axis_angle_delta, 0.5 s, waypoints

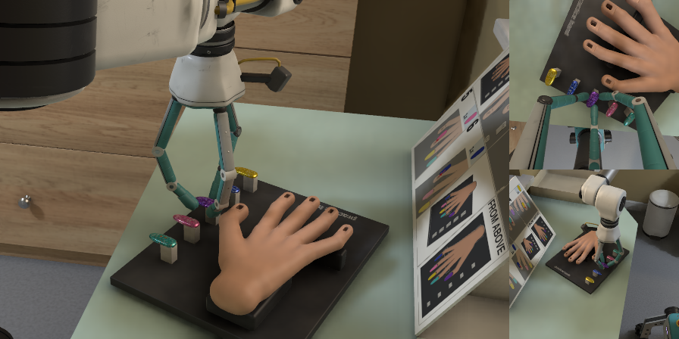R 500 -62 44, 0 0 -100, -54 -84 0, 20, tips 0 -18 199, 14 9 200, -13 8 199. Camera 513 -759 509, 6 86 -51, 100 -4 4

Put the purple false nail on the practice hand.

position: 0.6 -0.2 3.5; rotation: 0.00 0.00 -1.00 11.5; gripper: 0.6; thumb: 0.0 0.3 -0.1; index: -0.2 -0.2 -0.1; middle: 0.1 -0.1 0.0
